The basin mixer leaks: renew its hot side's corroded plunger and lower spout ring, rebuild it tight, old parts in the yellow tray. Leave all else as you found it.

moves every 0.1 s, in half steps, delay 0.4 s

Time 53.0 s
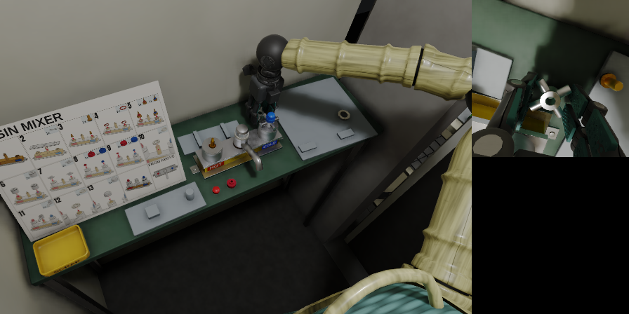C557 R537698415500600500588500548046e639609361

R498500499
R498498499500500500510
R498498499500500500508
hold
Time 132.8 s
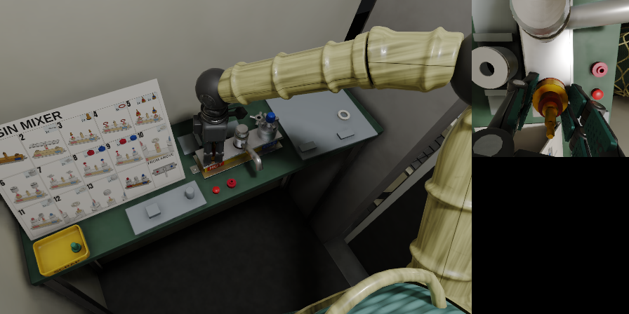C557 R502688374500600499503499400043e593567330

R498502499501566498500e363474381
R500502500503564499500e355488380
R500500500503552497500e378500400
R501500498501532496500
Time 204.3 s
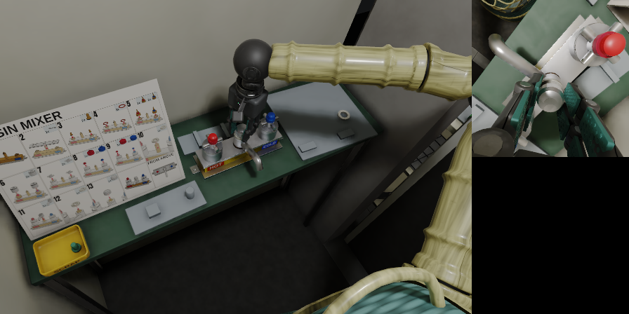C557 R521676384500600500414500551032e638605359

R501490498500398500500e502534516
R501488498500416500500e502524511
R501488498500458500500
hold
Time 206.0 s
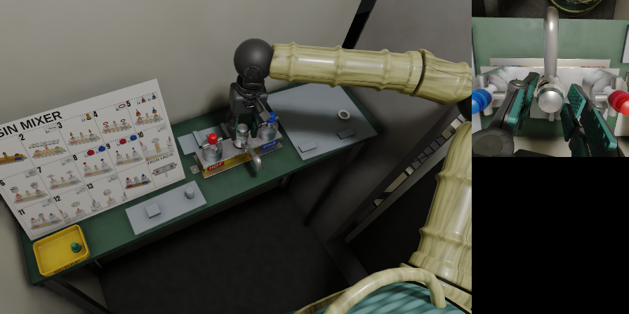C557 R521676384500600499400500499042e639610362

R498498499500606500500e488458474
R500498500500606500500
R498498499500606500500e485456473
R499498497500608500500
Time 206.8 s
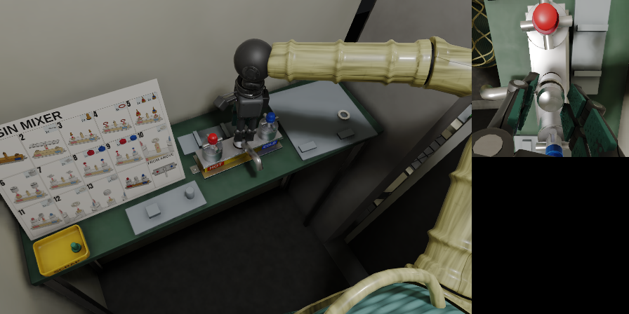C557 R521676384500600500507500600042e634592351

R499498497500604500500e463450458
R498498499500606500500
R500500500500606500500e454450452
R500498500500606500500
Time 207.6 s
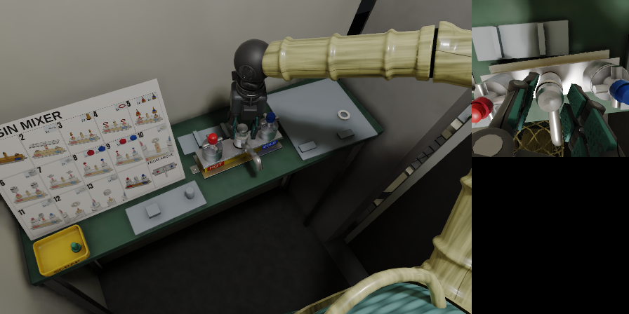C557 R521676384500600500600500496042e620572334

R500498500500606500500e424464441
R498498499500606500500
R501500498500606500500e418476441
R501500498501590498480
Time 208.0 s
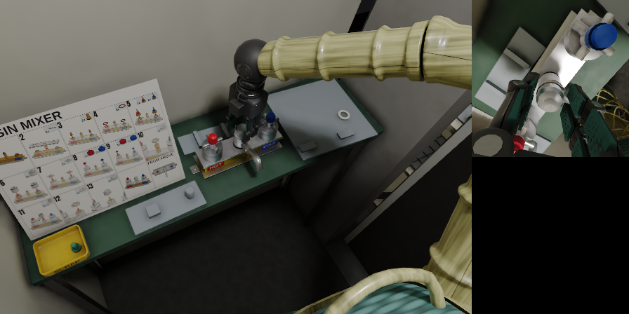C557 R521676384500600500565500424042e606562322

R500498500501552498500
R500500500500502500500
R500500500500444500500e553510535
R500500500500404500500
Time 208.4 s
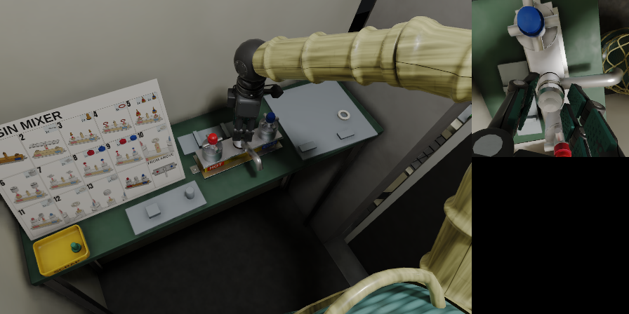C557 R521676384500600500488500401042e589555308

R500500500499392502500e591526565
R498500499499390502500e589534568
R499500497497390501500e585540569
R499500497497390501500e581546568
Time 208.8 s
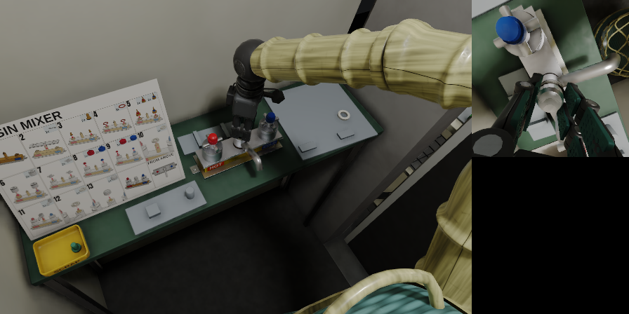C557 R521676384501600500493500400032e592555310

R499500497497390501500e576550565
R499500497497392501500e567554564
R499500497498390499500e564558563
R500500496498390499500
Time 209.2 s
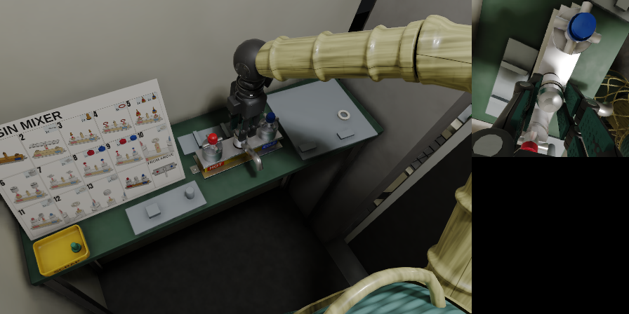C557 R521676385500600501561500421032e605561321

R500500496498390499500e549558555
R501500496498390499500
R501500496498390499500e537556548
R501500496498390499500
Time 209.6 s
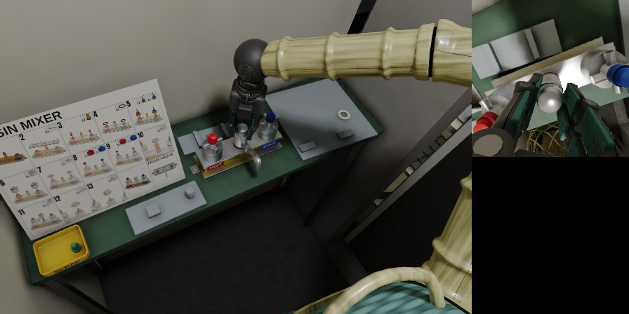C557 R521676385500600501600500492032e620572334

R501500496498392499500e527554540
R501500496500390500500e525556540
R501500496500392500500
R503500499500392500500e519550533
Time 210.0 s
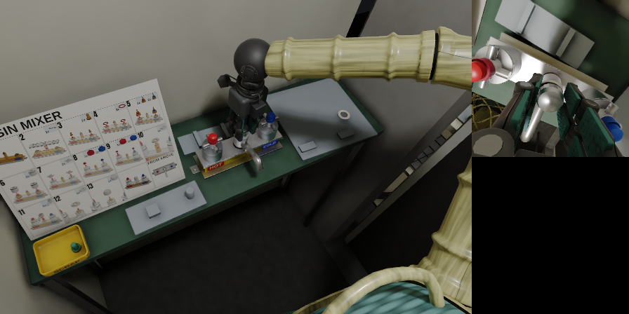C557 R521676385500600500565500576032e631586347

R503500499500390500500
R503498499500390500500e516548530
R503498499500390500500
R503496499500390500500e512544524
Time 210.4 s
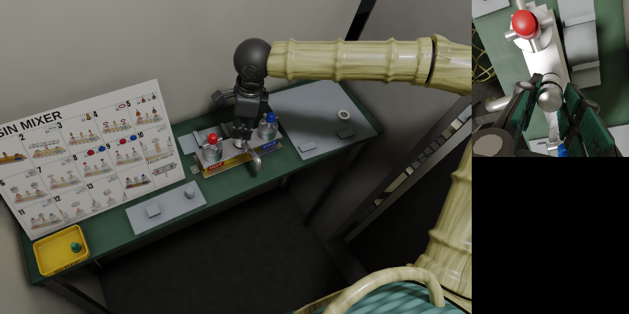C557 R521675384500600500498500600032e635594353

R503496499500394500500
R502494501502396501500e509540521
R502492501502396501500
R500492500499396502500e506536517
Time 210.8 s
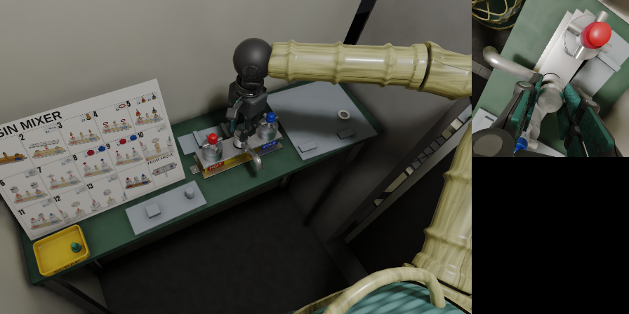C557 R521675384500600500425500566032e638604359

R500490500499396502500e506536517
R500490500499404502500e503530514
R500488500499442502500e503518508
R500488500499480502500
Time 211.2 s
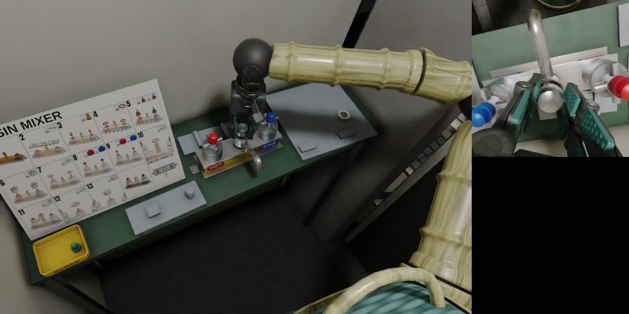C557 R521675384501600500400500491032e639613364

hold
hold
R500494500499506502510
R500498500499516502500
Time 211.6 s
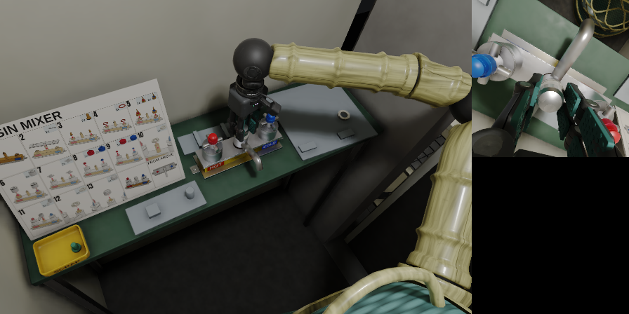C557 R521675384501600500426500433032e640619367

R498500499499550502500
R499502497500586500500e498476489
R499500497500602500500
R500500500500604500500e494466483
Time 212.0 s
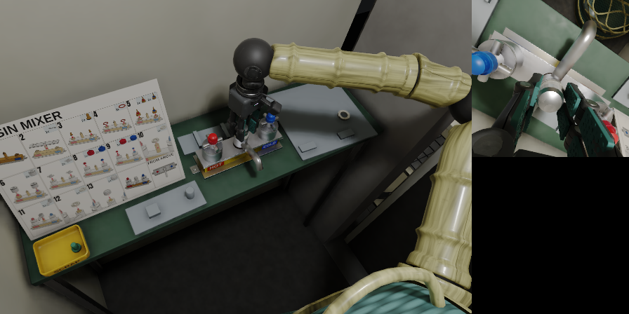C557 R521675385500600500425500434039e640619366

R500500500500606500500
R500500500500606500500e493464480
R501498498498608499500
R500500500500606500500e489460479
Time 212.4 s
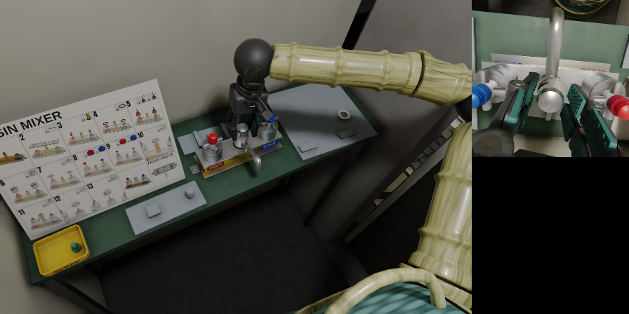C557 R521675384500600500402500482042e640614364

R498498499501606498500
R498498499500606500500e486458475
R498498499500608500500
R500500500500606500500e484458470
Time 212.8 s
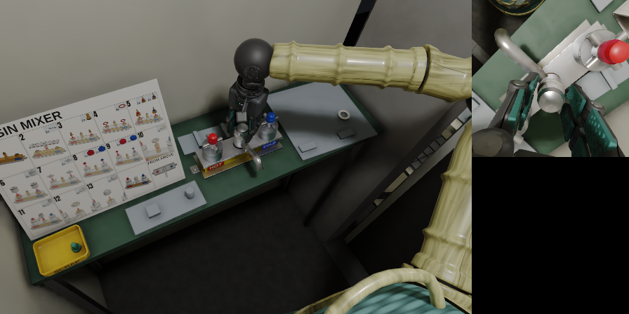C557 R521676384500600500420500559042e638606359

R500498500500608500500
R501498498500606500500e478454468
R501498498500606500500
R500500500500608500500e469450463
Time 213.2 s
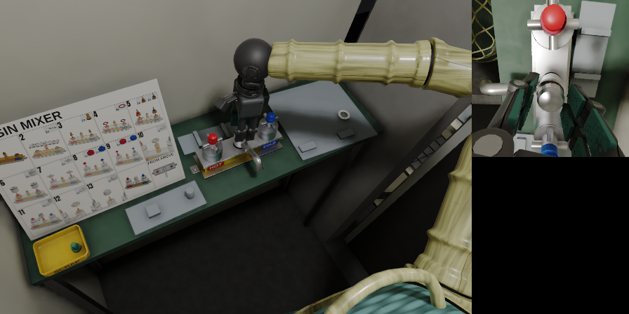C557 R521676384500600500499500600042e634594352

R498498499500608500500
R498498499500606500500e461448457
R500498500500606500500
R500500500500606500500e454450452
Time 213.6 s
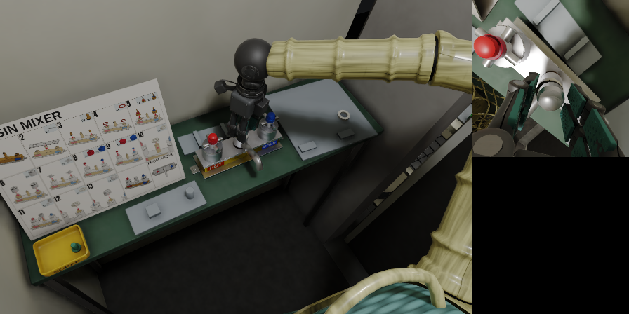C557 R521676384500600500565500576042e631586346

R499500497500606500500
R498500499500606500500e442452446
R500498500500606500500
R500498500498608499500e432458442
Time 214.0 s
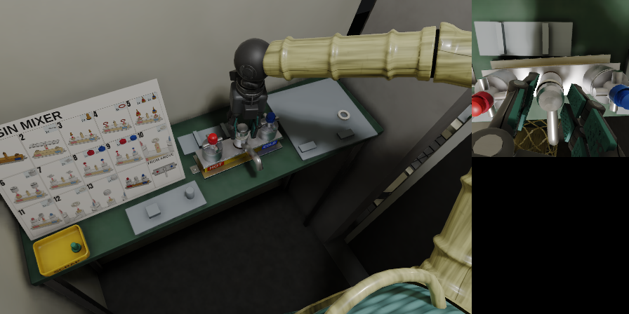C557 R521676384500600500600500503042e622574336

R501498498500604500500
R500500500501606498500e424466441
R498498499501608498500
R498500499500602500480e420478441
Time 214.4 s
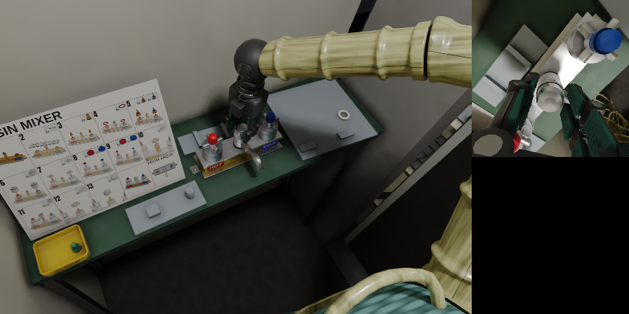C557 R521676384500600500563500422042e606561321

R500500500500568500500
hold
R501498498500466500500
R501498498500416500500e569516548
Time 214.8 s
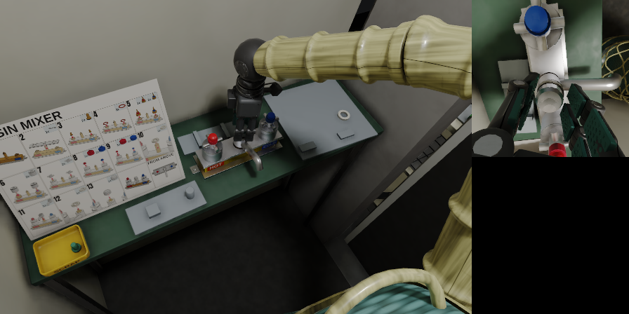C557 R521676384500600500486500401042e588554308

R501498498500394500500
R501498498500390500500e588532566
R501498498500390500500
R501498498499388502500e582544566
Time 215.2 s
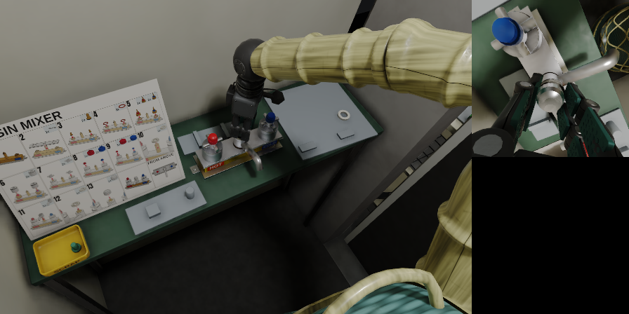C557 R521676384500600500485500401032e592556311

R501498498500390500500e576550565
R501498498500392500500
R501498498497392501500e561554558
R501498498498392499500e555558557
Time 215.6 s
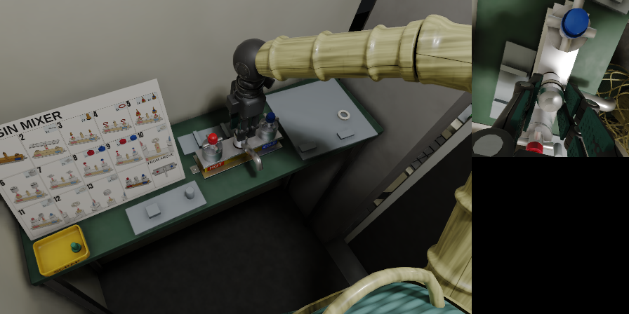C557 R521676384500600500564500423032e609563324

R501498498500390500500
R501498498500392500500e543556551
R501498498500392500500
R501498498498392499500e533554543
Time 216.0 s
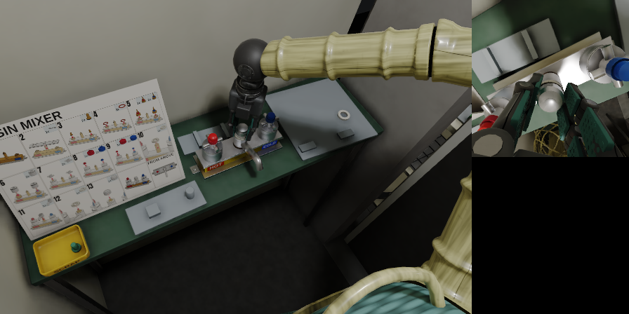C557 R521676384500600500599500484032e620571334

R501498498500390500500
R501498498500392500500e526552538
R501498498500392500500
R501498498500392500500e519550533
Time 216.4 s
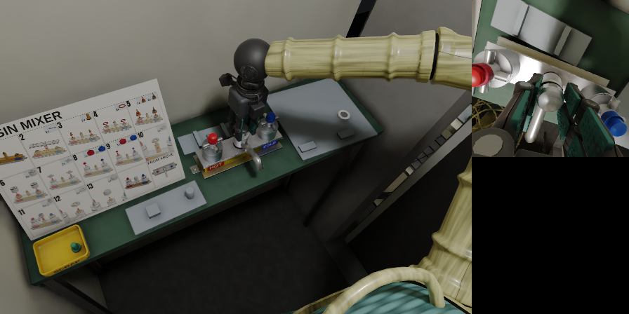C557 R521675384500600500571500570032e631586347

R501498498500392500500
R501498498500392500500e515546527
R501496498500390500500
R501496498500392500500e510542523
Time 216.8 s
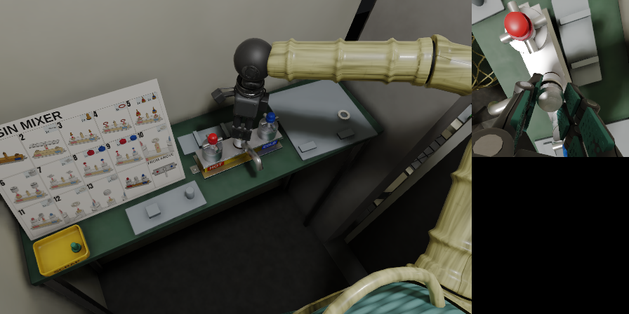C557 R521675384500600500506500600032e635595353

R501494498500394500500
R501492498500396500500e507538520
R501492498500398500500e507538520
R501490498500396500500e506534517
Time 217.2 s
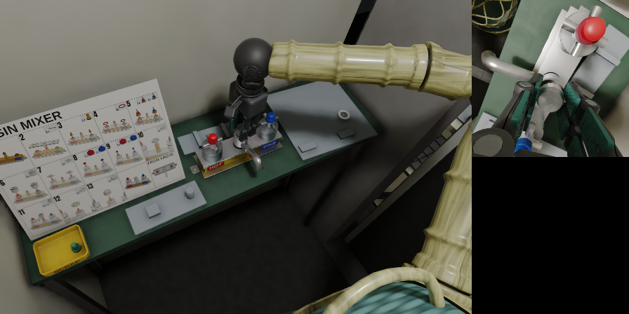C557 R521675384500600500430500571032e638605359

R501490498500396500500e505530515
R501488498499396502500e503530514
R501488498500424500500e503520510
R501488498500466500500
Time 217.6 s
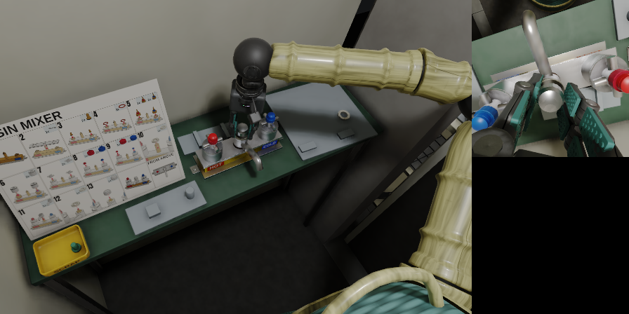C557 R521675385500600500400500499032e639614364

hold
hold
R501494498500506500510
R501498498500516500500
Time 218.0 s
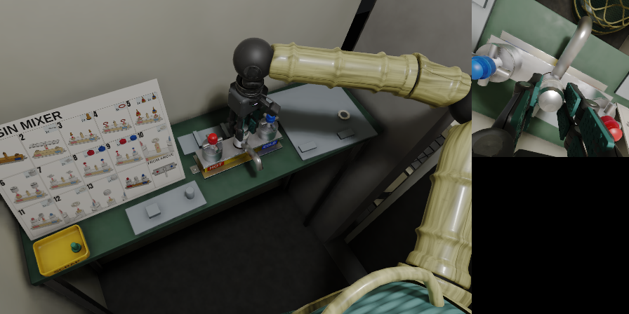C557 R521675385500600500426500432032e640620367

R501500498500550500500
R499502497500586500500e498476489
R498500499500602500500
R500500500500606500500e498468484
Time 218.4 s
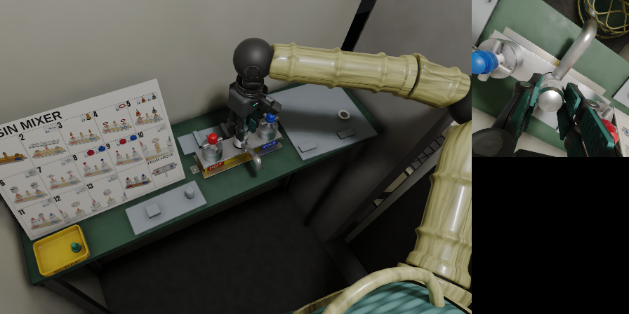C557 R521675385500600500426500432032e640620367

R498498499500606500500
R498500499500606500500e495464481
R498498499500606500500
R501498498500606500500e492460476
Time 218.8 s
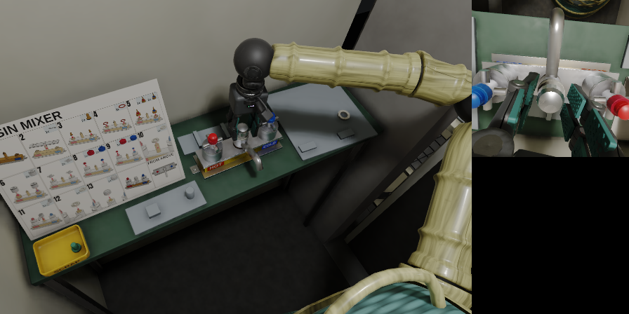C557 R521675384500600500400500492042e640613364

R500498500500608500500
R498500499500608500500e488458476
R500498500500606500500
R500498500500606500500e485456473
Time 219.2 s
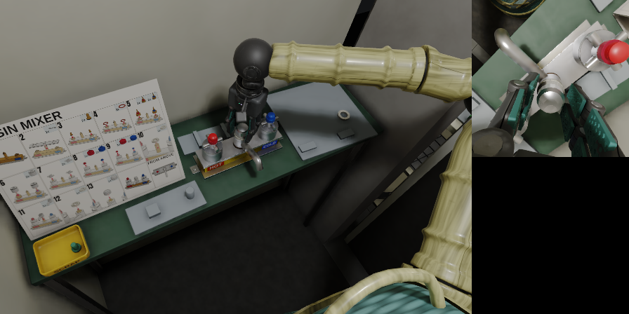C557 R521675384500600500419500559042e638607360

R499498497500606500500
R498498499500608500500e479454466
R500498500500608500500
R500500500500606500500e473452464
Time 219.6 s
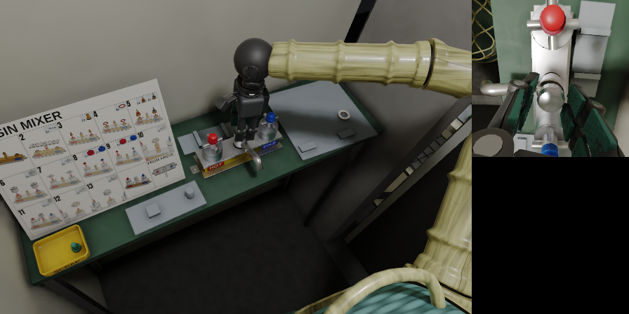C557 R521675384500600500489500599042e636597354

R499498497500608500500
R498498499498606499500e464450459
R500498500498606499500
R500500500500606500500e456450453
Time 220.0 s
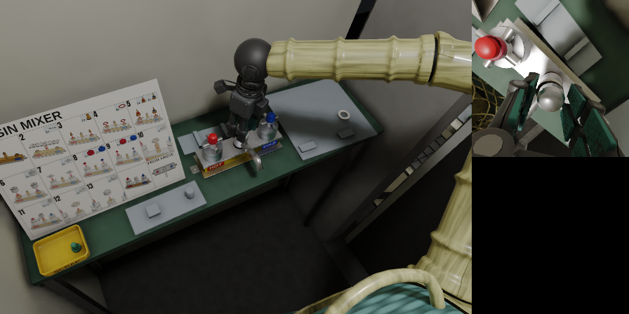C557 R521675384500600500565500576042e631587347

R500498500501606498500
R500498500501608498500e443450446
R498498499500608500500
R501500498500606500500e437456442
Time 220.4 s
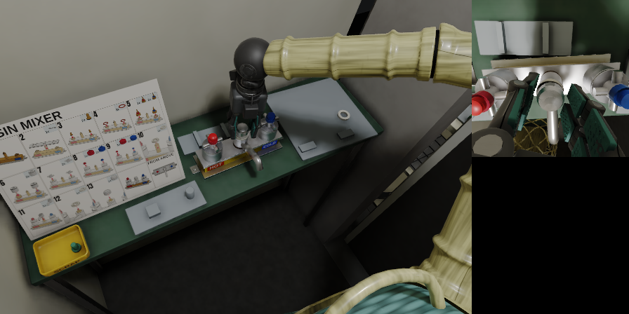C557 R521675384500600499600500494042e621573335

R501500498500606500500
R498498499500604500500e425464439
R498498499501606498500e422468440
R500500500501602498480
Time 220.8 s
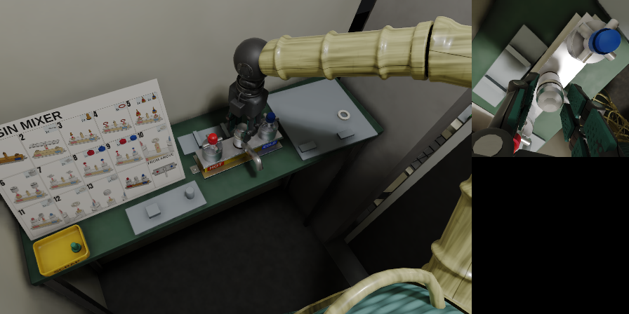C557 R521675384500600499563500422042e607562322

R500500500500568500500
hold
R500498500500466500500e529506520
R498498499500416500500e571520549
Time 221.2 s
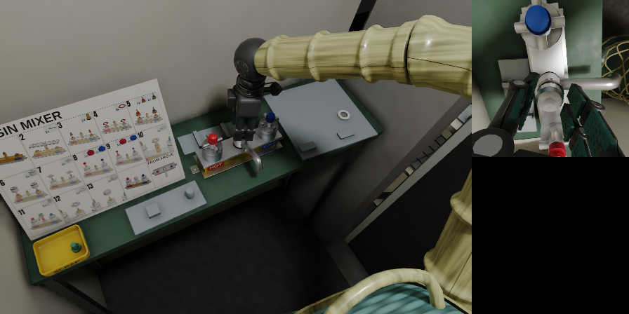C557 R521675384500600500496500400042e595556312

R498498499500394500500
R499498497499390502500e585534564
R499498497499390502500e588540568
R499498497499390502500e582546566
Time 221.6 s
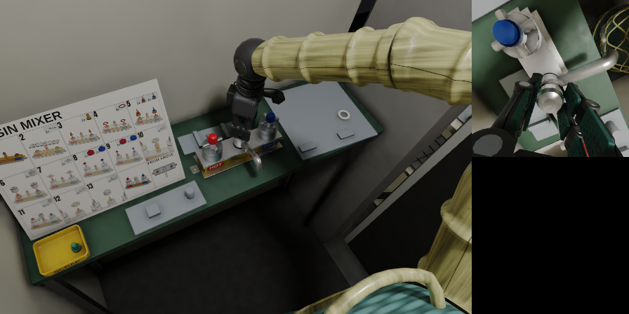C557 R521676384500600500476500403033e590555309

R499498497499392502500
R499498497499390502500e569554561
R500498496499390502500
R500498496497390501500e557558558
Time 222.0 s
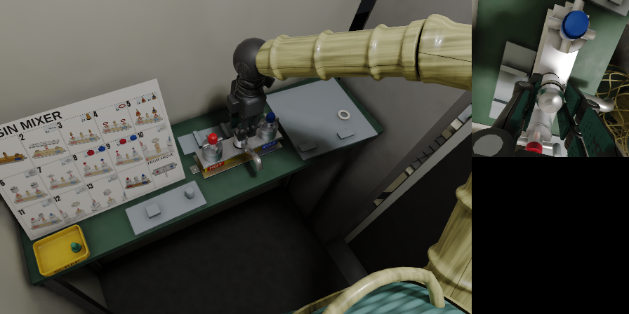C557 R521675385501600500563500422033e611564325

R500498496497390501500
R500498496497392501500e545560549
R501498496498392499500
R501498496498390499500e537558544
